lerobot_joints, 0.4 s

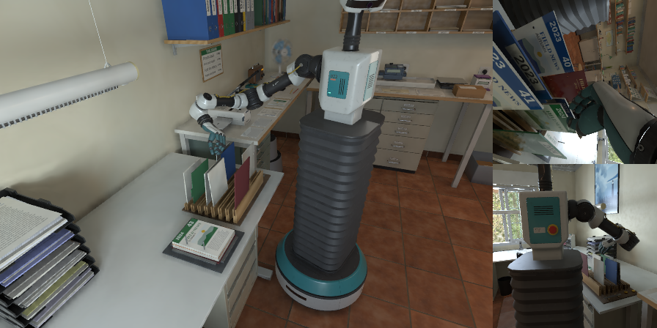R joints 17 54 87 105 -92 -120, 446 -385 271, 50 29 -81, -41 91 7, 14, tips 15 32 124, 21 61 125, 3 62 125, -13 61 122, -28 63 109. Torso joints 439. Base. Camera 1171 477 864, -63 -58 -51, -66 75 -4
{"j1.pos": 16.6, "j2.pos": 54.0, "j3.pos": 86.5, "j4.pos": 104.6, "j5.pos": -92.2, "j6.pos": -120.1, "grip.pos": 15, "thumb_x.pos": 15.3, "thumb_y.pos": 31.9, "thumb_z.pos": 123.9, "index_x.pos": 21.3, "index_y.pos": 60.8, "index_z.pos": 125.1, "middle_x.pos": 3.4, "middle_y.pos": 61.6, "middle_z.pos": 125.2, "ring_x.pos": -13.0, "ring_y.pos": 61.4, "ring_z.pos": 121.9, "little_x.pos": -27.6, "little_y.pos": 63.3, "little_z.pos": 108.9, "t1.pos": 438.6, "forward.pos": 0.0, "left.pos": 0.0, "turn_left.pos": 0.0}

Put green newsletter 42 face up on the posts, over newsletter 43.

{"j1.pos": 14.8, "j2.pos": 52.7, "j3.pos": 87.3, "j4.pos": 103.4, "j5.pos": -90.8, "j6.pos": -120.7, "grip.pos": 15, "thumb_x.pos": 15.2, "thumb_y.pos": 32.0, "thumb_z.pos": 123.9, "index_x.pos": 21.3, "index_y.pos": 61.5, "index_z.pos": 125.0, "middle_x.pos": 3.5, "middle_y.pos": 61.7, "middle_z.pos": 125.2, "ring_x.pos": -12.9, "ring_y.pos": 61.3, "ring_z.pos": 122.0, "little_x.pos": -27.0, "little_y.pos": 62.8, "little_z.pos": 108.4, "t1.pos": 438.6, "forward.pos": 0.0, "left.pos": 0.0, "turn_left.pos": 0.0}
